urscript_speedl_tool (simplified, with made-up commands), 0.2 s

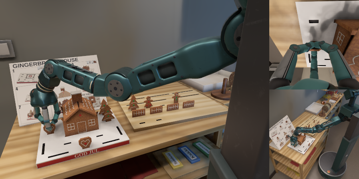R -351 390 635, 0 100 -5, 99 -1 -15, 3, tips 0 -7 152, 6 4 152, -13 7 153. Base. Camera 448, -1 36 93, 100 2 0

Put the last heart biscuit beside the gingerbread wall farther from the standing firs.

speedl(in_tool([0.000, -0.001, -0.004, 0.00, 0.00, 0.00]), a=5)
rq_move(241)
set_thumb([0.000, -0.085, 0.025])
set_index([0.085, 0.050, 0.035])
set_middle([-0.075, 0.040, 0.035])
set_base([0.000, 0.000, 0.00])
